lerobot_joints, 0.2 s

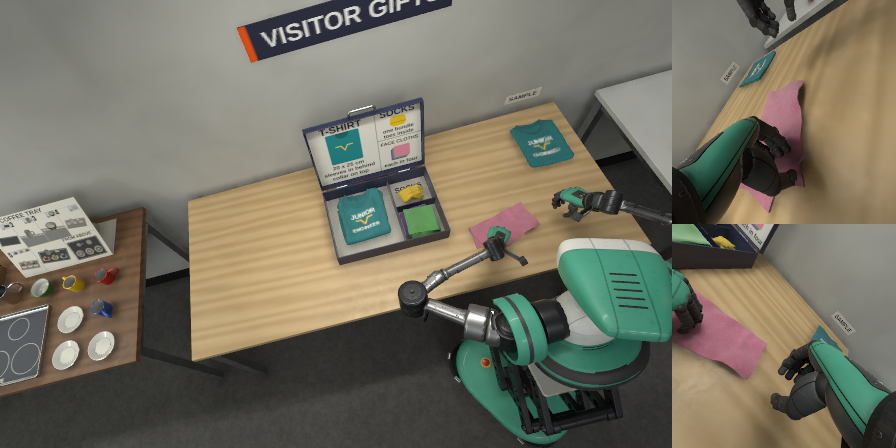R joints 66 66 -42 136 62 -85 47, 456 -174 929, 1 0 -100, 97 24 1, 29, tips 15 25 124, 20 69 125, 4 69 125, -13 69 122, -28 71 109. L joints 87 57 -88 134 47 -55 40, 430 49 819, 10 -2 -100, -70 71 -8, 25, tips 14 -25 124, 21 -65 125, 4 -65 126, -13 -65 121, -28 -65 109. Torso joints 167. Base. Camera -97 583 2270, 48 4 -87, -21 -96 -16
{"right_j1.pos": 66.5, "right_j2.pos": 65.9, "right_j3.pos": -42.0, "right_j4.pos": 136.4, "right_j5.pos": 62.0, "right_j6.pos": -84.6, "right_j7.pos": 46.7, "right_grip.pos": 30, "right_thumb_x.pos": 14.8, "right_thumb_y.pos": 25.2, "right_thumb_z.pos": 124.5, "right_index_x.pos": 20.5, "right_index_y.pos": 68.8, "right_index_z.pos": 125.1, "right_middle_x.pos": 4.2, "right_middle_y.pos": 68.6, "right_middle_z.pos": 124.7, "right_ring_x.pos": -12.7, "right_ring_y.pos": 68.7, "right_ring_z.pos": 121.8, "right_little_x.pos": -27.9, "right_little_y.pos": 70.7, "right_little_z.pos": 108.9, "left_j1.pos": 86.5, "left_j2.pos": 57.4, "left_j3.pos": -88.3, "left_j4.pos": 134.4, "left_j5.pos": 47.1, "left_j6.pos": -54.9, "left_j7.pos": 40.3, "left_grip.pos": 26, "left_thumb_x.pos": 14.3, "left_thumb_y.pos": -25.0, "left_thumb_z.pos": 124.3, "left_index_x.pos": 21.0, "left_index_y.pos": -65.0, "left_index_z.pos": 125.5, "left_middle_x.pos": 4.3, "left_middle_y.pos": -65.4, "left_middle_z.pos": 125.6, "left_ring_x.pos": -12.7, "left_ring_y.pos": -65.4, "left_ring_z.pos": 121.3, "left_little_x.pos": -27.8, "left_little_y.pos": -65.3, "left_little_z.pos": 108.9, "t1.pos": 167.5, "forward.pos": 0.0, "left.pos": 0.0, "turn_left.pos": 0.0}

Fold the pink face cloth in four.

{"right_j1.pos": 66.5, "right_j2.pos": 65.8, "right_j3.pos": -42.1, "right_j4.pos": 136.3, "right_j5.pos": 62.0, "right_j6.pos": -84.7, "right_j7.pos": 46.6, "right_grip.pos": 30, "right_thumb_x.pos": 14.8, "right_thumb_y.pos": 25.3, "right_thumb_z.pos": 124.5, "right_index_x.pos": 20.8, "right_index_y.pos": 69.5, "right_index_z.pos": 125.7, "right_middle_x.pos": 4.2, "right_middle_y.pos": 68.4, "right_middle_z.pos": 124.9, "right_ring_x.pos": -12.8, "right_ring_y.pos": 69.3, "right_ring_z.pos": 121.4, "right_little_x.pos": -27.8, "right_little_y.pos": 70.7, "right_little_z.pos": 108.9, "left_j1.pos": 86.2, "left_j2.pos": 56.9, "left_j3.pos": -88.4, "left_j4.pos": 133.7, "left_j5.pos": 46.8, "left_j6.pos": -54.6, "left_j7.pos": 40.3, "left_grip.pos": 16, "left_thumb_x.pos": 15.3, "left_thumb_y.pos": -30.0, "left_thumb_z.pos": 124.3, "left_index_x.pos": 21.0, "left_index_y.pos": -59.9, "left_index_z.pos": 125.5, "left_middle_x.pos": 4.4, "left_middle_y.pos": -59.4, "left_middle_z.pos": 125.6, "left_ring_x.pos": -12.7, "left_ring_y.pos": -61.4, "left_ring_z.pos": 121.3, "left_little_x.pos": -27.8, "left_little_y.pos": -60.3, "left_little_z.pos": 108.9, "t1.pos": 167.3, "forward.pos": 0.0, "left.pos": 0.0, "turn_left.pos": 0.0}
